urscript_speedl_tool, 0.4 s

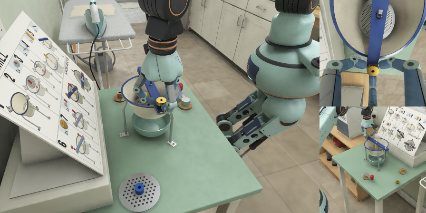R 10 335 430, 0 100 1, 99 0 -12, 30, tips 0 -23 132, 20 12 132, -20 11 133. Camera 1263, 1 62 78, 100 -2 0

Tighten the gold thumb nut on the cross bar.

speedl(in_tool([0.000, 0.000, -0.001, 0.01, -0.02, -1.44]), a=5)
rq_move(219)
set_thumb([0.000, 0.011, 0.000])
set_index([-0.011, -0.008, -0.001])
set_middle([0.012, -0.007, -0.001])
